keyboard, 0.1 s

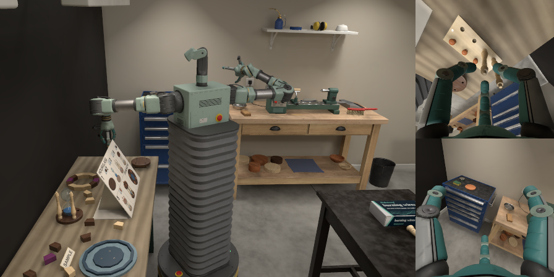R 203 428 2427, -38 19 91, 90 30 32, 142, tips 0 -82 147, 71 41 147, -71 41 147. L -619 845 2022, 0 100 0, -98 0 18, 37, tips 0 25 147, 23 -13 147, -24 -13 147. Base. Camera 1014, 1 37 93, 100 -4 0

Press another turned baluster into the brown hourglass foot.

L> f1 x20 thumb 0 -4 0 index -3 2 0 middle 3 2 0
